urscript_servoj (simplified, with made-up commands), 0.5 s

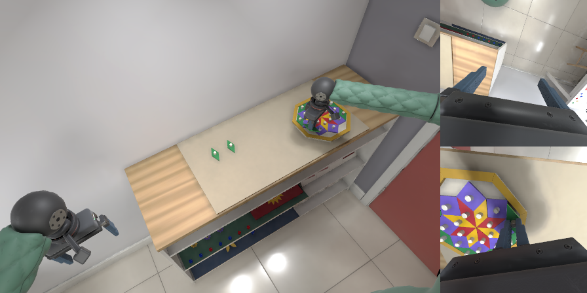R joints 43 66 -54 103 71 -85 18, 701 -496 65, 0 0 -100, -23 97 0, 11. L joints 82 72 -75 122 91 -97 49, 626 395 324, 0 0 -100, 0 100 0, 110. Torso joints 801. Base. Camera 264 185 990, 51 -26 -82, -55 -83 -8
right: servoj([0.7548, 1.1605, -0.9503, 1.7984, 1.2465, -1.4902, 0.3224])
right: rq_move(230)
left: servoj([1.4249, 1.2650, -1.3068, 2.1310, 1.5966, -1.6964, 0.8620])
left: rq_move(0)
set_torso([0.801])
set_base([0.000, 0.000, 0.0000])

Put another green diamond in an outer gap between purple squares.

right: servoj([0.7519, 1.1626, -0.9511, 1.7960, 1.2470, -1.4872, 0.3122])
right: rq_move(255)
set_base([0.000, 0.000, -0.0005])
